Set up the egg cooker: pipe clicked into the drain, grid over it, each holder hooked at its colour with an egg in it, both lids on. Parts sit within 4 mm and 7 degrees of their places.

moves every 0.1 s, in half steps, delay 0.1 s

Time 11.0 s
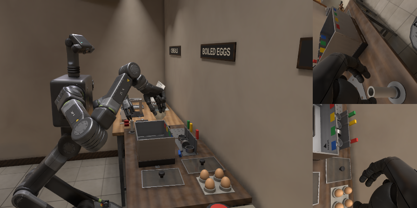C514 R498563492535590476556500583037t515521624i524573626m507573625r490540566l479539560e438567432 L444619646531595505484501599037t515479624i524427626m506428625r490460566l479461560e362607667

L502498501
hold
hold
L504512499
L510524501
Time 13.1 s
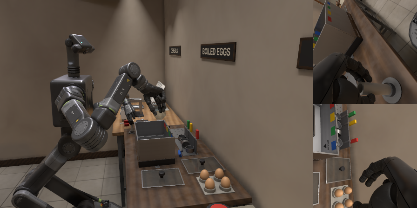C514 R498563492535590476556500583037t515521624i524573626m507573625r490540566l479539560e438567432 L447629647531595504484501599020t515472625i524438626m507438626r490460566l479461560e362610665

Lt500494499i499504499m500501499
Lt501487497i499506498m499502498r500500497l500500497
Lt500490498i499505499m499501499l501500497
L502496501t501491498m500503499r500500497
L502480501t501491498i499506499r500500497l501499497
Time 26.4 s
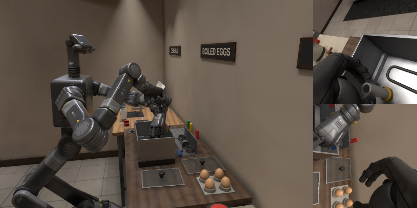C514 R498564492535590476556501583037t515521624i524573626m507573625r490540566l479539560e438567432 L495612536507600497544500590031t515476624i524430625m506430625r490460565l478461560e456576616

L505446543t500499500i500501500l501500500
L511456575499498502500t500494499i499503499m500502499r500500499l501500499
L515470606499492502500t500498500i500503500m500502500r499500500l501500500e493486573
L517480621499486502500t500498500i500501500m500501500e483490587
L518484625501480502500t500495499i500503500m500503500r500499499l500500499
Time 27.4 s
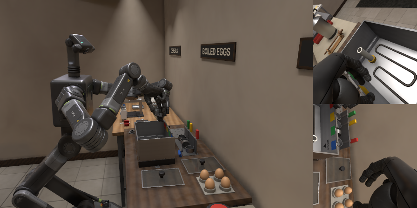C514 R498564492535590476556500583037t515521624i524573626m507573625r490540566l479539560e437567432 L504600583504600498519501598024t515472624i524433626m506433625r490460566l478461560e448571648

L521498624501470502500e464490563
L519510621501470502500e465492555
L518526617501472504500e465500546
L519542615499472504500
L518558609501474502500
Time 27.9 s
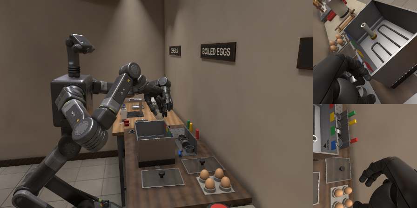C514 R498564492535590476556501583037t515521624i524573626m507573625r490540566l479539560e438567432 L509604611502600499495501600025t515473624i524433626m506433626r490460566l478461560e440571661

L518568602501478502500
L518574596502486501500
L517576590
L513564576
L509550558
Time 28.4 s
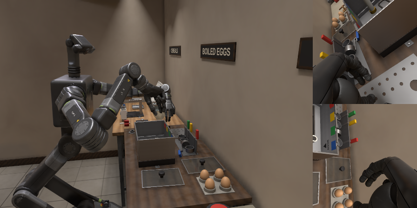C514 R498564492535590476556501583037t515521624i524573626m507573625r490540566l479539560e438567432 L514621633501600500484500599025t515473624i524433626m506433626r490460566l478461560e437575662

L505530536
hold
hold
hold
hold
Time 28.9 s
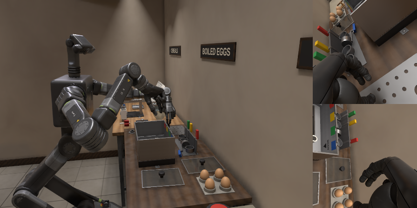C514 R498564492535590476556501583037t515521624i524573626m507573625r490540566l479539560e438567432 L515625638501600500485500599025t515473624i524433626m506433626r490460566l478461560e438576661

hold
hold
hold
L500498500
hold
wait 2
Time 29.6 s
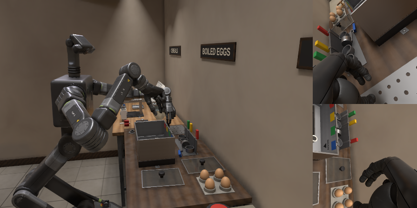C514 R498564492535590476556501583037t515521624i524573626m507573625r490540566l479539560e438567432 L515626638501600500484500599025t515473624i524433626m506433626r490460566l478461560e439576661

L494498509500498494500
L489500518502498486500
L484500529503498480500
L483500533504498476500e446508546
L482500537505498474500
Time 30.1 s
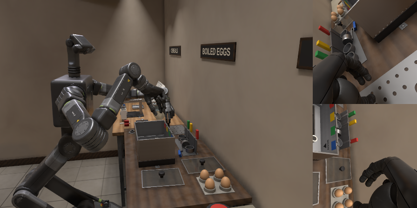C514 R498564492535590476556501583037t515521624i524573626m507573625r490540566l479539560e438567432 L514626642512599502483500599025t515473624i524433626m506433626r490460566l478461560e431578667

L481502538505498472500
L481502538505498472500
L482502537505498472500
L486500529504498478500
L488500522502498484500
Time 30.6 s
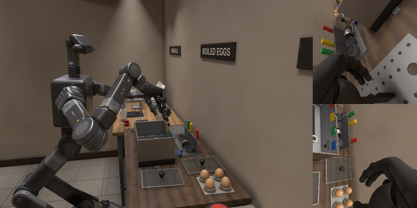C514 R498564492535590476556501583037t515521624i524573626m507573625r490540566l479539560e438567432 L511626651533594506481500598025t515473624i524433626m506433626r490460566l478461560e418580676

L492498512501498490500
hold
hold
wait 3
L498500499
hold
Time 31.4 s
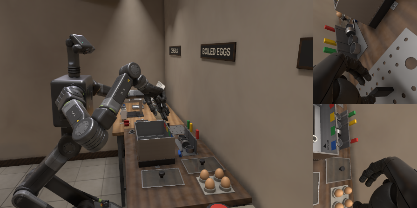C514 R498564492535590476556501583037t515521624i524573626m507573625r490540566l479539560e438567432 L511626653537593507481501598025t515473624i524433626m506433626r490460566l478461560e415580678

hold
hold
L504510499
L510524501500502500500
L514536502
L515536504
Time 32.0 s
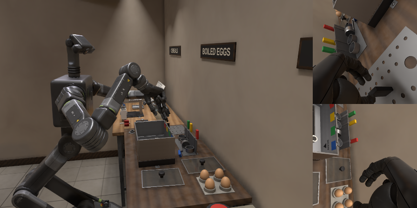C514 R498564492535590476556501583037t515521624i524573626m507573625r490540566l479539560e438567432 L512630653537593507481501598025t515473624i524433626m506433626r490460566l478461560e417582676

L514532504
L512528503
L506516502
hold
hold
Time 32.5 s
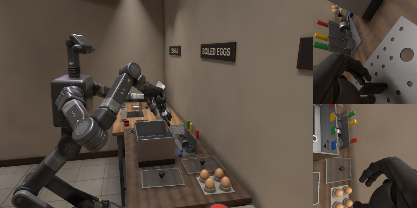C514 R498564492535590476556501583037t515521624i524573626m507573625r490540566l479539560e438567432 L515637654537593506481501598025t515473624i524433626m506433626r490460566l478461560e420584673

Lt500497500i500505500m500504500
Lt500494500i500507500m500506500
L498498499i500507500
Lt500495500i500507500m500506500
Lt500495500i500507500m500506500
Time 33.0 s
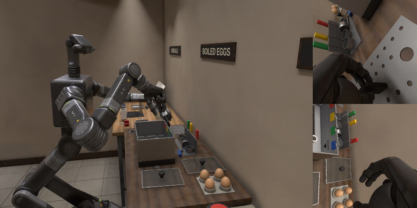C514 R498564492535590476556501583037t515521624i524573626m507573625r490540566l479539560e438567432 L515637654537593507481500598012t515467625i524441626m506439626r490460566l478461560e420584673

Lt500495500i500507500m500506500
Lt500495500i500503499m500506500
Lt500498499i499505498m500502499
Lt500493498i498506498m500503498r500500499l500500499
Lt501488495i498509497m500505496r500500497l501500497
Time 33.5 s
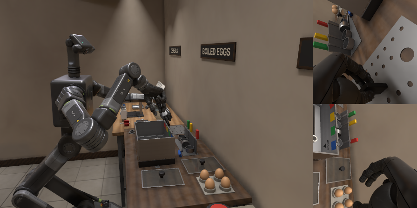C514 R498564492535590476556501583037t515521624i524573626m507573625r490540566l479539560e438567432 L515636653537593507481500598007t515466625i524445626m506444626r490460566l478461560e420584673

L498496501t501485495
L498480501r500500497
L498460499t501486496m499505498r500500497l501499497
L498434493500496500500
L493416486500492500500e488466522
